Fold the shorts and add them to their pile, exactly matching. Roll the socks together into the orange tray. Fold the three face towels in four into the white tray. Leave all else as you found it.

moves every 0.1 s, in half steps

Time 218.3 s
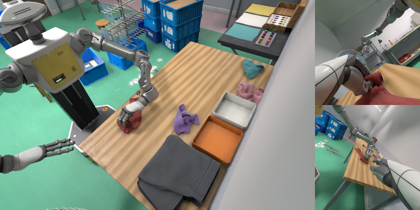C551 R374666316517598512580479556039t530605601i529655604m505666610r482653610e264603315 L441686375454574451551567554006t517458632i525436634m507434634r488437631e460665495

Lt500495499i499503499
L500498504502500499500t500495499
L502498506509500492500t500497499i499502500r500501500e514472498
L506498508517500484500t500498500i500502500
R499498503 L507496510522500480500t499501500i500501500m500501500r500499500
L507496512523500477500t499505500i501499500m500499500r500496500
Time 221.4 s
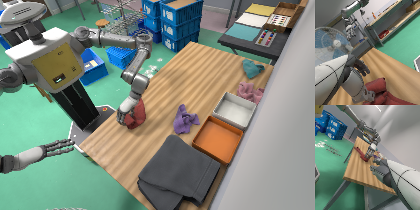C551 R374666316517598512580479556039t530605601i529655604m505666610r482653610e264603316 L445682380491599490568514572055t513485634i525414636m507413635r488413632e470633488

hold
hold
Lt500499500m500501500
L501498502501506497500
L500498500503510497500i500501500m500502500r500501500e499490478
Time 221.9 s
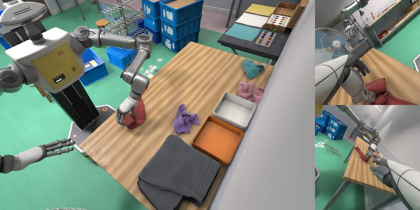C551 R374666316517598512580479556039t530605601i529655604m505666610r482653610e264603316 L445682380491599490570513570056t513485634i525413636m507413635r488412632e470633488

L497498499506514493500
L498500501507518491500t500499500i500502500r500502500
L498500501507520491500t500496500m500501500
L497500499509518490500t501491499i500504499m500502499
L497500499509514490500t500499500i500501500m500501500r500502500
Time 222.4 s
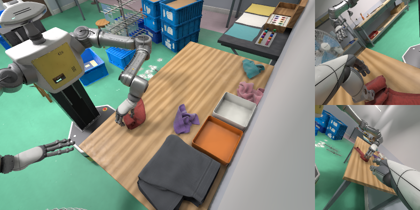C551 R374666316517598512580479556039t530605601i529655604m505666610r482653610e264603316 L445683380497600497580504560050t513481634i525415635m507415635r488414632e469630481

L496502500509510490500m500501500r500501500
L497504499508504488500
L496508500508500488500t500501500i500501500
L493510499508500488500
L493512499510500487500r500501500
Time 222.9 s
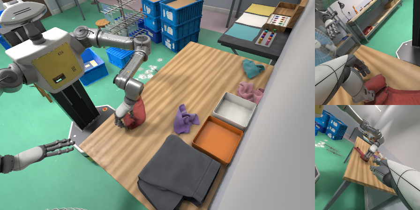C551 R374666316517598512580479556039t530605601i529655604m505666610r482653610e264603316 L444685379508600506582490556050t513483634i525416636m507415635r488415632e468627475

L495514498508500488500m500501500
L494514501506500489500t500499500i500501500m500502500r500502500
L496510500505500491500t500496500i500503500m500501500r500504500
L496508502504500494500t500499500i500501500m500501500r500501500
L496508502503500497500t500498500i500502500m500501500r500502500
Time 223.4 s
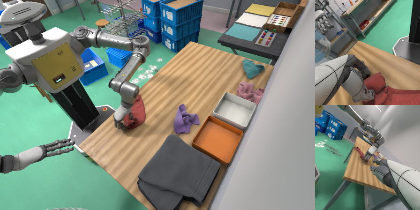C551 R374666316517598512580479556039t530605601i529655604m505666610r482653610e264603316 L444688379516598511581481556047t513481634i525418636m507417635r488418632e468626471

L496508502501500497500t500493499i500504499m500503499r500505500
L498504501502500495500t500499500i500501500m499500500r500501500
L499502503502500495500t500495500i500503500m500502500r500503500
L499500503502500495500t500501501i500500501m500500501r500499500
L499500503503500497500t500498500i500503500m500504500r500502500
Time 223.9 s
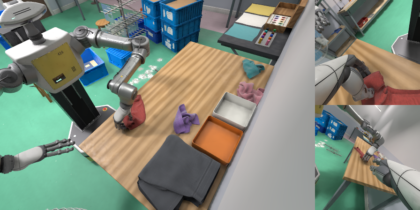C551 R374666316517598512580479556039t530605601i529655604m505666610r482653610e264603316 L444690378520597513580476555040t514477634i525421636m506419635r488421632e467626469

L501500502502500495500m500501500r500503500
L502500504504500494500t501491499i500506499m500503500r500505500
L502498506504500494500t501485497i499508498m500503499
L502498506504500494500t501484496i499509498m500505499r500503500
L502498506504500494500t501488497i500507499m500505499r500503500
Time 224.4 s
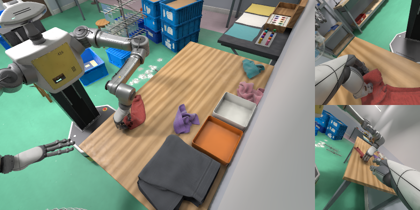C551 R374666316517598512580479556039t530605601i529655604m505666610r482653610e264603315 L444690379524595517579470554017t517462631i524431634m506425634r488427632e467624468

L502500506504500494500t500493498i500505499m500504499r500503500
L503500503506500493500t499495499i500504499m500503499r500504500
L502498504505500491500t499495499i500504499m500503500
L502498504507500491500t499495499m500503500r500503500
L500500504506500489500t499495499i500504500m500503500e495482483
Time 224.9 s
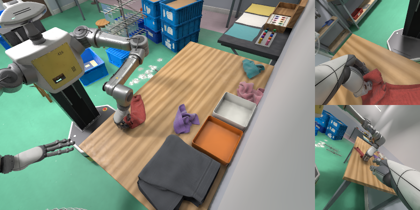C551 R374666316517598512580479556039t530605601i529655604m505666610r482653610e264603315 L445690380531592522576462552009t517458631i525434633m506430634r488431632e466622465

L501500502508500488500t499495499i499505500r500502500
L499500503509500485500t499494499m500503500r500503500
L499500503509500485500t500493498i499506498m500503500
L500500504509500485500t500492498i500506498m500503500r500503500
L502498504507500491500t500492497i500507498m500503499r500503500
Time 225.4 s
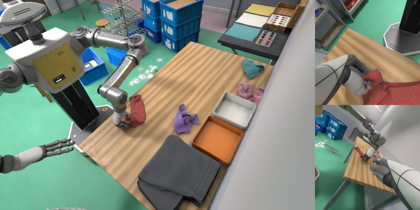C551 R374666316517598512580479556039t530605601i529655604m505666610r482653610e264603316 L446690380541587528571450549007t517458632i524435634m506432634r488435632e464618459

L502500504506500493500t500491497m500503499
L502500504t500491497
L502500504501500497500t500491497i499507498
Lt500491497m500503500
L502500504t500491497r500501499
Lt500490497i499507498
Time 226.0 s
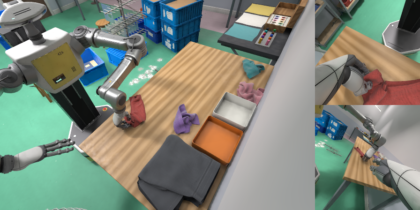C551 R374666316517598512580479556039t530605601i529655604m505666610r482653610e264603316 L447690380544584531569446548006t517458632i525436634m506434634r488437631e463617458

L502498504t500490497i499508498m500503499r500502500
Lt500489497
Lt500489496
Lt501488496i499509497m500504499r500502500
Lt501488496
Lt501488496
Lt501488496
Lt501488495i498509497
Lt501488495
Lt501488495
L501496502497496503500t501488496
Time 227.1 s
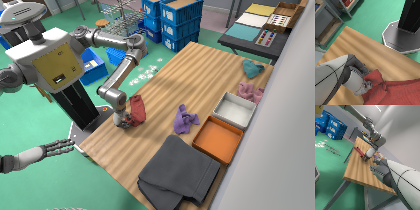C551 R374666316517598512580479556039t530605601i529655604m505666610r482653610e264603316 L447690380544584531569446548006t517458633i525437635m506435635r488439632e463617458

L503494501492492508500t501488496
L504492500490488513500t501488496
L506490499487486516500t501488496
L506488499486482517500t501488496
L506488499484482518500t501488496
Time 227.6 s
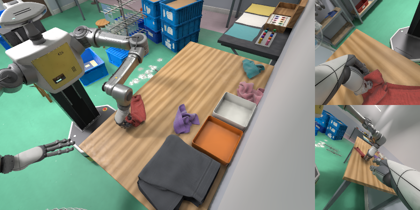C551 R374666316517598512580479556039t530605601i529655604m505666610r482653610e264603316 L448688380529592526568461562006t517458633i525436635m506435635r488439632e466619464

L506488499482482519500t501488496r500501499
L507488501482480519500t501488496i499510497m500504499
L506490504482480519500t501488496
L504490505481482517500t501488496m500505498r500501500
L502492506480484513500t501487496r500502500
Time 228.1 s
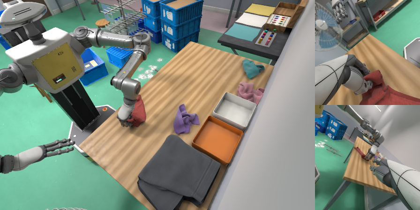C551 R374666316517598512580479556039t530605601i529655604m505666610r482653610e264603316 L448686379511598514561482577005t517457633i525436635m507435635r488440631e469624475

L503492507479484511500t501487495
L505492511479486511500t501487495i498511496
L504492514480486513500t501487495
L504494514481484512500t501487495
L505494515481484511500t501487495
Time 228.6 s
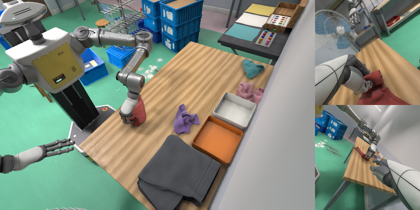C551 R374666316517598512580479556039t530605601i529655604m505666610r482653610e264603316 L449684380500600497550503586005t517457633i525436636m507435635r488441632e470629489

L505494517481484511500t501487495e500518550
L505494517479484511500t501487495e498520551
L505496517479484511500t501487495e496522552
L506498519479484511500t501487495
L505498517479484511500t501488495
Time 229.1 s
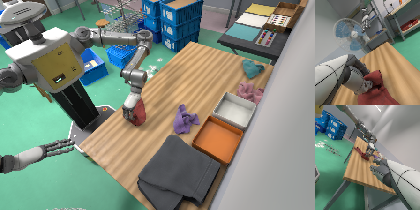C551 R374666316517598512580479556039t530605601i529655604m505666610r482653610e264603316 L450683384492597478536523590005t517457633i525436636m507435635r488441632e470634503

L503500518479484511500t501488495
L503502518478484510500t501488495
L504502520477484508500t501487496
L501504522475482507500t501487496
L500504524473482507500t501487496
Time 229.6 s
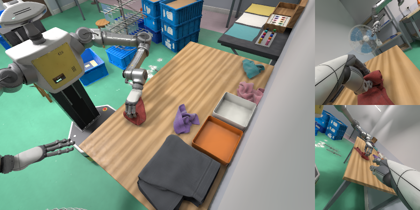C551 R374666316517598512580479556039t530605601i529655604m505666610r482653610e264603315 L451683387490590457520544588005t517457633i525436636m507435635r488441632e465645517

L498506525472482506500t501488495
L499506522471482504500t501488495
L498506520473482503500t501488495
L498506520477484501500t501488495
L498504516481488502500t501488496
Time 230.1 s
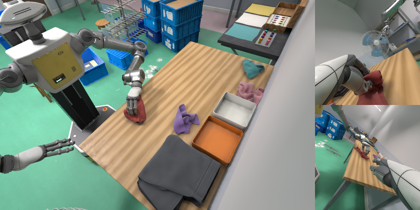C551 R374666316517598512580479556039t530605601i529655604m505666610r482653610e264603315 L451684392496578437506563578005t517457633i525436636m507435635r488441632e452668529

L498504512486490502500t501488496
L499502507492494501500t501488496
L500502504496498500500t501487495
Lt501487495
Lt501487495
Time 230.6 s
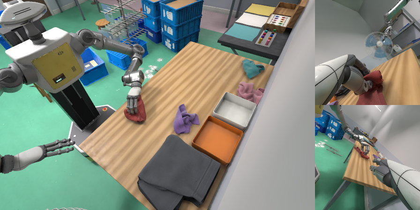C551 R374666316517598512580479556039t530605601i529655604m505666610r482653610e265603315 L451685393497574433503567574005t517457633i525436636m507435635r488441632e446675531

L498498501t501488496
Lt501488496
Lt501488495
Lt501487495
Lt501488495
Lt501488496
L502498506498498501500t501488496
L506500508498496501500t501488496
L507502512498496501500t501487495
L508502514497496499500t501487495
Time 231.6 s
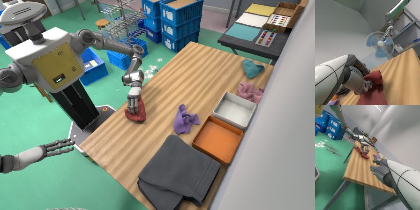C551 R374666316517598512580479556039t530605601i529655604m505666610r482653610e265603315 L452685394498574432502568574005t517457633i525436636m507435635r488441632e445676532

L511502515497496499500t501488495
L510502513496496500500t501488495
L507502512496496500500t501488496
L507502510498496501500t501488496
Lt500493498i499507498m500503499r500498500
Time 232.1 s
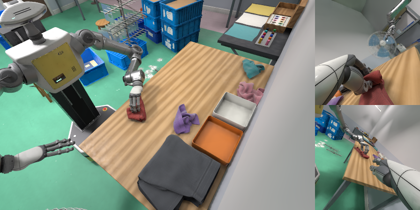C551 R374666316517598512580479556039t530605601i529655604m505666610r482653610e265603315 L454686397501572431500569572005t517457633i525436636m507435635r488441632e442678535

Lt499503500i499500499m500499499r500494500
Lt498509501i499496500m500497500r500491500
L499498503t498510501i500495500m500497500
Lt499508501i500495500m500497500
Lt499503501i500498500m500499500
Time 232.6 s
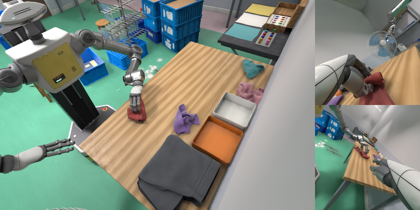C551 R374666316517598512580479556039t530605601i529655604m505666610r482653610e265603315 L455686397501572431499569572020t516468634i525431635m507431635r488432632e442678535

hold
Lt500499500i500501500
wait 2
L499498503508500499500
L500496504517500499500
L499494507524500500500
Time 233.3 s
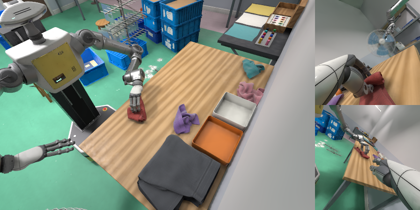C551 R374666316517598512580479556039t530605601i529655604m505666610r482653610e265603315 L455686397501576435499565576020t516468634i525431635m507431635r488431632e444676535

L499494507529500501500r500499500
L499494507530500500500
L500494509530500500500t500501500i500498500m500498500r500498500
L498496510529500501500
L500496509526500500500t500501500
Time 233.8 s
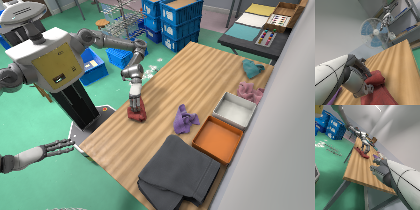C551 R374666316517598512580479556039t530605601i529655604m505666610r482653610e265603315 L455686400501590457499543590022t515469634i525430635m507430635r488429632e453663531

L500498509524500500500t500502500i500498500m500499500r500498500
L500498509524500500500i500499500
L499498507524502500500t500503500i500498500m500498500r500498500
L499498507522502499500t500501500i500499500
L500498509522500499500t500503500i500497500m500496500r500497500
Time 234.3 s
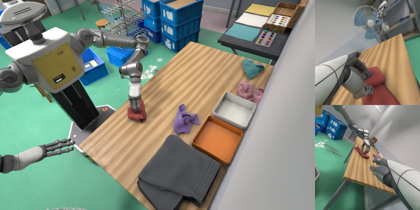C551 R374666316517598512580479556039t530605601i529655604m505666610r482653610e264603315 L455686402500597477499523597027t515471634i525428635m507428635r488427632e460653526

L500498509520500500500t500501500i500499500m500499500r500499500
L500500509520500500500t499504500i500496500m500496500r500496500
L500500509518500501500t500501500i500499500m500499500r500499500
L499500507515500500500t499504500i500496500m500496500r500496500
L500498504511500500500t500501500i500499500m500499500r500499500
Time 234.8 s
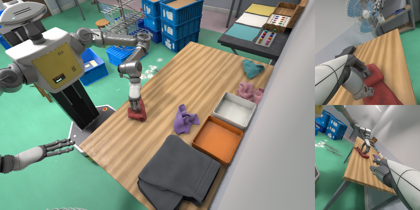C551 R374666316517598512580479556039t530605601i529655604m505666610r482653610e264603315 L455686405500600493499507600034t514474634i525424635m507423635r488423632e464647521

L499494503t499504500i500496500m500496500r500496500
L499488503498500501500t500501500i500499500m499500500r500499500
L499484503496500500500t499504500i500496500m500497500r500496500
L500482500496500500500t500501500i500499500m500499500r500499500
L499484498496500500500t499504500i500496500m500496500r500496500
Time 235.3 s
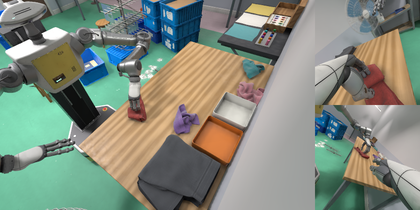C551 R374666316517598512580479556039t530605601i529655604m505666610r482653610e264603315 L455684405500600493499507600042t514478634i525420635m507420635r488419632e464645520

L498486496496500500500t500501500i500499500m500499500r501500500
L499488494496500500500t499504500i500497500m500496500r501497500
L499490492496500500500t500501500i500499500m500499500r500499500
L499492494496500500500t499504500i500496500m500496500r500496500
L500494496t499506500i500494500m500494500r500493500
